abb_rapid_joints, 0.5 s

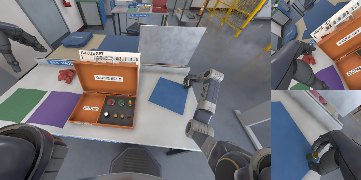R joints 22 42 -1 68 16 -75 -24, 625 -352 44, 1 0 -100, 100 7 1, 30, tips 15 24 124, 24 69 126, 6 69 125, -10 40 66, -22 39 59. L joints 89 98 -38 98 99 -104 15, 368 399 413, 0 0 -100, -100 0 0, 96, tips 15 12 123, 21 -106 124, 4 -106 125, -13 -107 122, -28 -104 102. Torso joints 552. Base. Head 5 52. Camera 108 7 606, 61 5 -79, 9 -100 0
T_ROB_R: MoveAbsJ [21.8,41.5,-1.2,67.6,16.1,-74.8,-23.9], vmax, fine, tool0;
T_ROB_R: g_MoveTo 29.7;
T_ROB_R: Set_thumb [15.1,24.3,124.3];
T_ROB_R: Set_index [24.1,69.2,125.8];
T_ROB_R: Set_middle [5.8,68.8,124.8];
T_ROB_R: Set_ring [-9.9,40.3,65.9];
T_ROB_R: Set_little [-21.7,39.5,59.1];
T_ROB_L: MoveAbsJ [89.4,98.5,-38.1,97.7,98.6,-103.5,15.2], vmax, fine, tool0;
T_ROB_L: g_MoveTo 96.0;
T_ROB_L: Set_thumb [15.1,12.1,123.1];
T_ROB_L: Set_index [21.1,-105.7,124.2];
T_ROB_L: Set_middle [4.0,-106.2,125.3];
T_ROB_L: Set_ring [-12.5,-106.9,121.6];
T_ROB_L: Set_little [-28.1,-104.4,102.2];
Set_torso [551.9];
Set_base [0.0,0.0,0.0];
Set_head [5.0,52.0];

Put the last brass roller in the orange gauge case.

T_ROB_R: MoveAbsJ [21.8,41.5,-1.3,67.7,16.1,-74.9,-23.8], vmax, fine, tool0;
T_ROB_R: g_MoveTo 14.4;
T_ROB_R: Set_thumb [15.2,32.5,124.3];
T_ROB_R: Set_index [24.1,59.6,125.1];
T_ROB_R: Set_middle [6.7,61.3,124.8];
T_ROB_R: Set_ring [-9.9,39.9,66.2];
T_ROB_R: Set_little [-21.5,39.5,59.2];
